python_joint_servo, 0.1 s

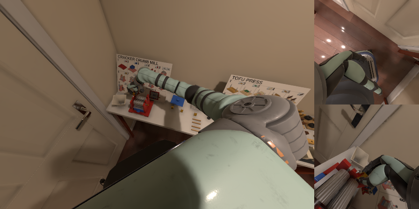R joints 40 27 -37 74 73 -68 1, 535 -110 987, -1 -1 -100, 66 75 -2, 12, tips 13 26 104, 17 51 105, 4 50 105. L joints -7 9 -23 32 91 -17 69, 160 205 618, 53 -68 -51, 27 -43 86, 81, tips 13 10 103, 18 -89 104, 3 -90 105. Torso joints 443. Base. Head -29 57. Camera 54 -33 1562, 47 -26 -84, -48 -88 0
right.servo_j([0.698, 0.467, -0.643, 1.290, 1.276, -1.185, 0.021])
right.gripper.move(0.012)
right.move_thumb(0.013, 0.026, 0.104)
right.move_index(0.017, 0.051, 0.105)
right.move_middle(0.004, 0.050, 0.105)
left.servo_j([-0.128, 0.161, -0.394, 0.564, 1.582, -0.301, 1.213])
left.gripper.move(0.081)
left.move_thumb(0.013, 0.010, 0.103)
left.move_index(0.018, -0.089, 0.104)
left.move_middle(0.003, -0.090, 0.105)
torso.move(0.443)
base.move(0.000, 0.000, 0.000)
head.move(-0.499, 0.999)

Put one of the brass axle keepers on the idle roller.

right.servo_j([0.691, 0.457, -0.646, 1.267, 1.267, -1.163, -0.003])
right.gripper.move(0.000)
right.move_thumb(0.014, 0.041, 0.099)
right.move_index(0.017, 0.042, 0.102)
right.move_middle(0.004, 0.045, 0.102)
base.move(0.000, 0.000, 0.001)
